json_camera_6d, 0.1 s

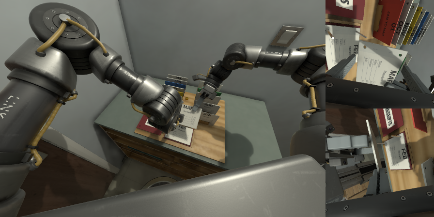R 159 1 540, -51 84 19, 24 -8 97, 3. L 77 26 544, 36 -4 93, 23 -96 -13, 110. Base. Camera 612, 0 -63 -78
{"right": {"position": [0.159, 0.001, 0.540], "rotation": [-0.825, -0.541, 0.161, 0.239, -0.076, 0.968], "gripper": 0.003}, "left": {"position": [0.077, 0.026, 0.544], "rotation": [-0.903, -0.263, 0.340, 0.231, -0.964, -0.132], "gripper": 0.110}, "base": [0.000, 0.000, 0.000]}

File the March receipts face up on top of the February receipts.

{"right": {"position": [0.159, 0.001, 0.540], "rotation": [-0.825, -0.541, 0.161, 0.238, -0.075, 0.968], "gripper": 0.000}, "left": {"position": [0.078, 0.026, 0.551], "rotation": [-0.903, -0.263, 0.341, 0.231, -0.964, -0.133], "gripper": 0.110}, "base": [0.000, 0.000, 0.000]}
